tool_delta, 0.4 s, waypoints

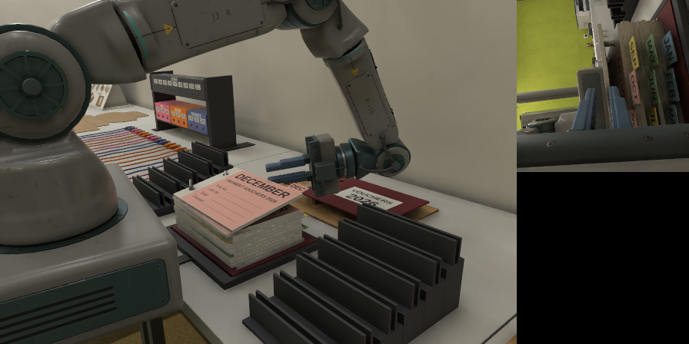R 17 249 747, -99 12 -5, 12 99 2, 15. Base. Camera 364, -1 31 95, 100 5 0

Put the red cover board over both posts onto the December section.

R486502442499534504514 B500500500
